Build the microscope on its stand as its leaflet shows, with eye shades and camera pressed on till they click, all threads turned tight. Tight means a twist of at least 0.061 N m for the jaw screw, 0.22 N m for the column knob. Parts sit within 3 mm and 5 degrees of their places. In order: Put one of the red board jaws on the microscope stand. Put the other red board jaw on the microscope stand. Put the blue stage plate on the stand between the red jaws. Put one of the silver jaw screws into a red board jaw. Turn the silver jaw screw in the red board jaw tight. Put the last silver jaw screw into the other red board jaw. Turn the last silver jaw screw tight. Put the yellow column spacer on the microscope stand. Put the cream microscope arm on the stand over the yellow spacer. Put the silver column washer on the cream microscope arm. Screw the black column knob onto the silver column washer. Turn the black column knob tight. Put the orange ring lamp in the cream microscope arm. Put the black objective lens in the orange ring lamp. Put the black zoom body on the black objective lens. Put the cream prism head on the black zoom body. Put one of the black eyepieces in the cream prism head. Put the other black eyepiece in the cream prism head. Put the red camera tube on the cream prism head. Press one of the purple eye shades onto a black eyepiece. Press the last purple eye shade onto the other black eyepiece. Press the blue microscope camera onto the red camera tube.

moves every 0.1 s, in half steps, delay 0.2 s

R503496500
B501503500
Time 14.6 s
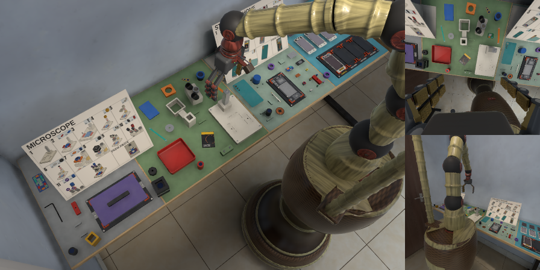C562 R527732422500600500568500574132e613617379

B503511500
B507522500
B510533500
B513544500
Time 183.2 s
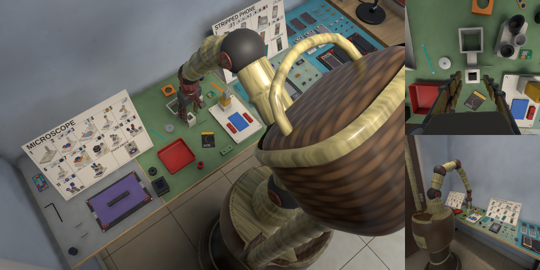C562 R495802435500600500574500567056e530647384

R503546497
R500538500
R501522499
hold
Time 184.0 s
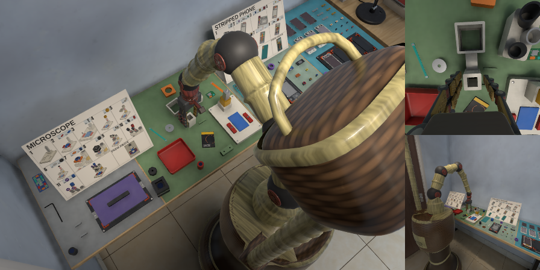C562 R495812434500600500575500567056e527653388

R500496500500500500460
R501496499500500500460
hold
R503498497500500500460
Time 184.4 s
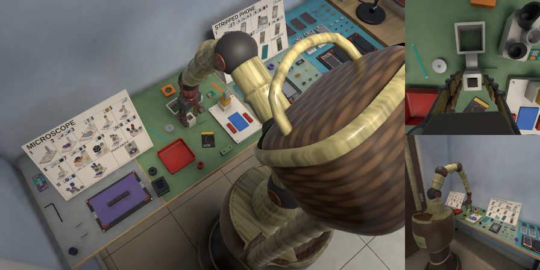C562 R494812435500600500575500567054e527653388

R501496499500500500460
R501496499500500500490
R501496499500500500490
R501496499500500500490
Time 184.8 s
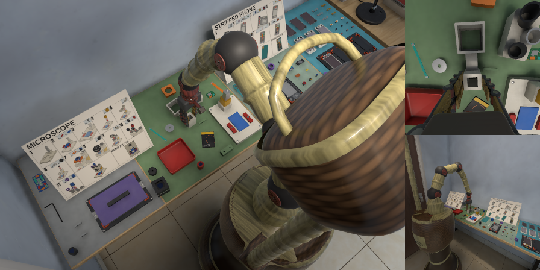C562 R495812435500600500574500567042e527653388

hold
hold
hold
hold
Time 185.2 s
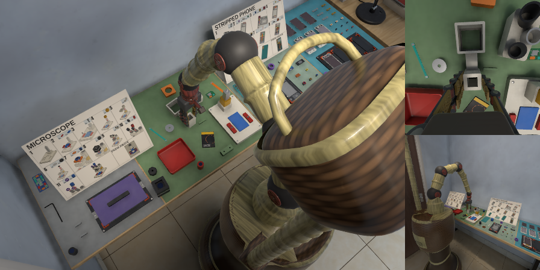C562 R495812435500600500574500567041e527653388

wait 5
R501468499
R503438500500504500500
R507402504501516501500
R515386505500530500500
R522384509500546500500
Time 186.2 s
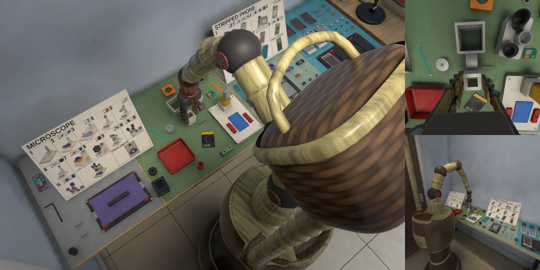C562 R495802435500600500577500563041e531646384

R527396513500562500500
R532416516500574500500
R535432519500578500500
R536448518500580500500
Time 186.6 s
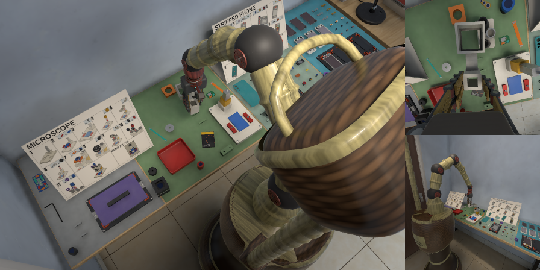C562 R500781437500600500596500527041e539635376

R536456518501580499500
R538462516501582499500
R538466516503582500500
R536474515501582501500
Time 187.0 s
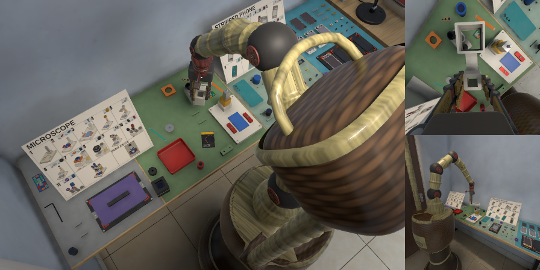C562 R507773441500600500597500477041e544632374

R536476515500580500500
R535478516501580499500
R536480518501582499500
R536482515501582499500
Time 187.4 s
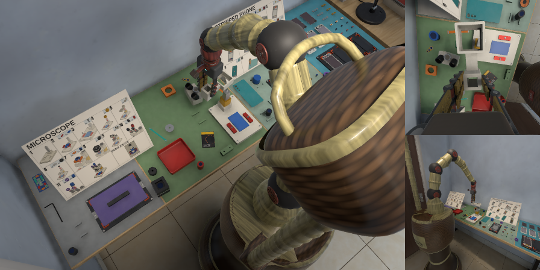C562 R515768445500600500563500422041e549629373

R536484515501582499500
R535486516501580499500
R535488516501580499500
R536488515501582499500
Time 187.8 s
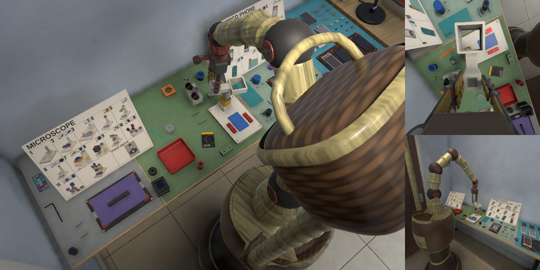C562 R522766448500600500516500401041e552629373

R536492515501582499500
R536496515501582499500
R536502515501580499500
R532518513501572499500
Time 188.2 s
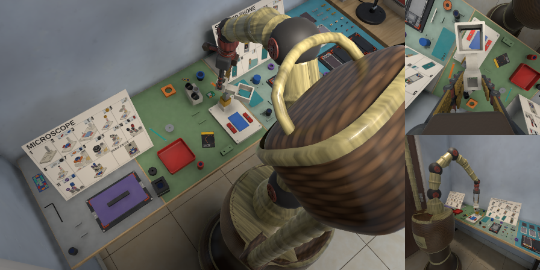C562 R529765452499600501459500409041e555629374

R527532510500562500500
R514542506500538500500
R506538500
R502522496
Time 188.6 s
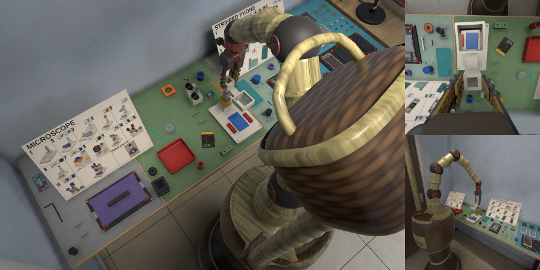C562 R535772456499600501420500440041e557632379

hold
hold
R500494497499500499500
hold
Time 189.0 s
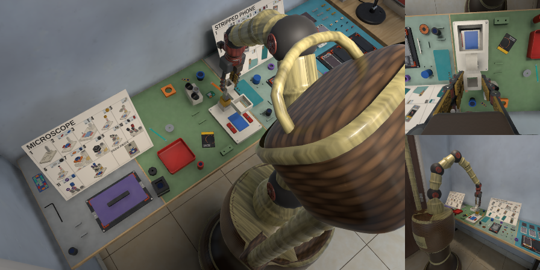C562 R536775456500600501420501441041e556633380

hold
hold
hold
R500494494
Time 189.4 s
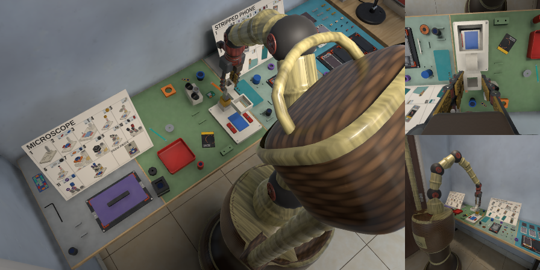C562 R535775456500600501420501441041e556633381

R500494494
hold
hold
R502500496
R502502496
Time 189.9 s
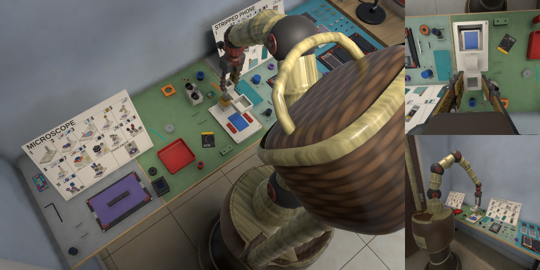C562 R535775455500600501420501441041e556633380

R502504496
R500502497
R500502497
R500502497
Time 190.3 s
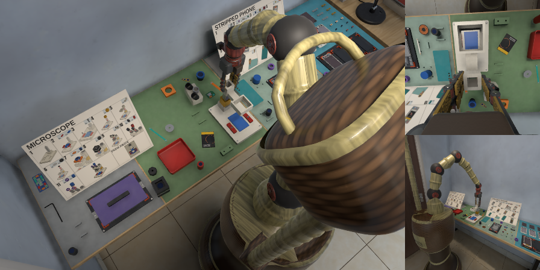C562 R536776455500600501420501441041e556634381

hold
hold
hold
R500514497
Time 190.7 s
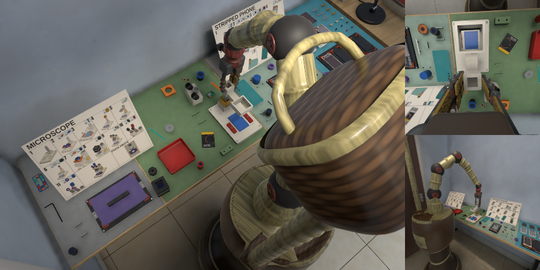C562 R536778455500600501420501441041e556634382

R500532497
R499546496
R499544496
R499532496
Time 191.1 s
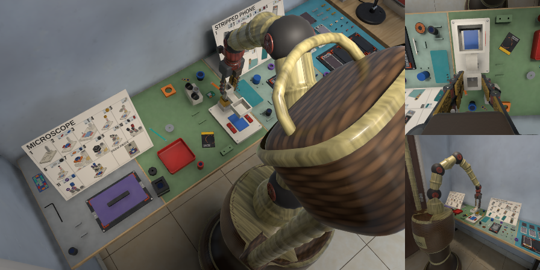C562 R536784455500600501420501441041e555637385

R502516496
R502504496
hold
R502496496499500499500
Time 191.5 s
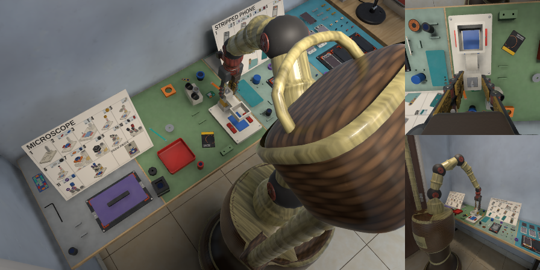C562 R535790455500600501420501441041e554640388

hold
hold
R500498494500500500510
hold
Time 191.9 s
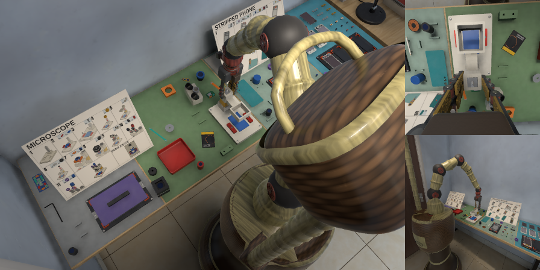C562 R535790455500600501420501441041e554640388

hold
hold
hold
R500496497
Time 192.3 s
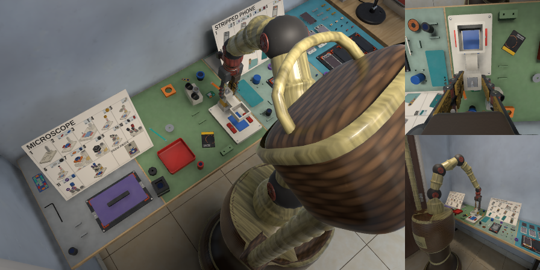C562 R535790455500600501420501441041e554640388

hold
hold
hold
hold
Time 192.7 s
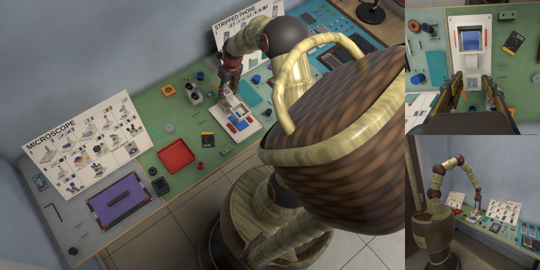C562 R536790455500600501420501441051e554640388

R500472497
R497444494
R483420488500496500500
R465420478500488500500
R436458467500480500500
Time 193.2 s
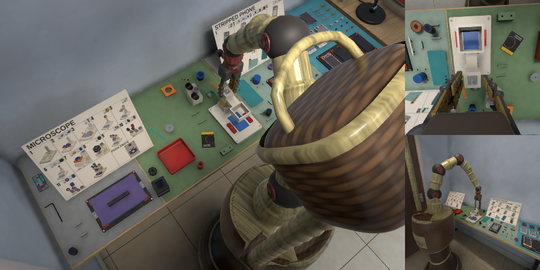C562 R535783455500600501420501441051e555636383

R412506457500472500500
R401540454497468500500
R401548454499468501500
R403552454499470501500
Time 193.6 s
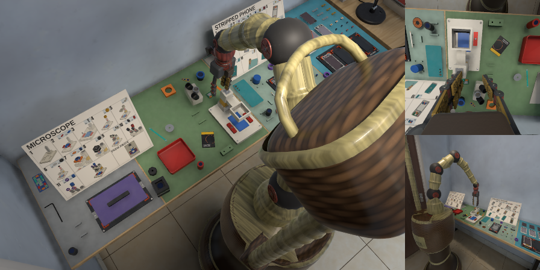C562 R524777449500600501428501431051e550633378

R405550453499470501500
R405550453500468503500
R403550451501468501500
R403550451501470501500
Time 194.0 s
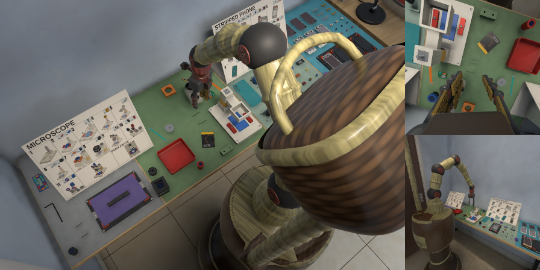C562 R501788439501600500447500415051e535640380

R403550454500470503500
R410554458500470503500
R422556464499474501500
R450554476499484501500
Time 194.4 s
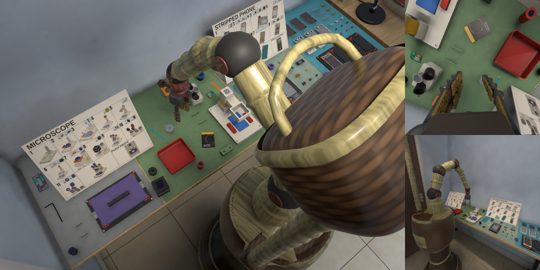C562 R483798431501600501464501407051e525646380

R478546488500492503500
R500526497
R504506502
hold
